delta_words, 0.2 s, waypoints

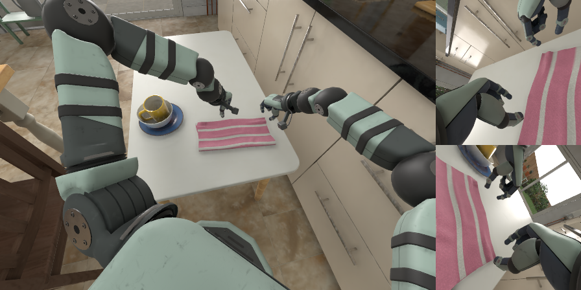R 190 493 459, 1 98 18, -60 -14 79, 18, tips 12 18 104, 13 61 105, 5 37 63, -8 34 56. L 28 494 478, 1 100 1, -42 2 -91, 20, tips 13 -17 105, 13 -62 105, 5 -37 62, -8 -34 55. Camera 1126, 0 84 54, 100 0 0

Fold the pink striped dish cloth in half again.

R right 10 down 10 near 30 tipnear 1 ccw 22 tipright 3 open 1t500500500i500500500m500500499r500500500 L right 80 down 10 cw 27 tipright 1 open 1t500500500i500501500m501500500r500499499
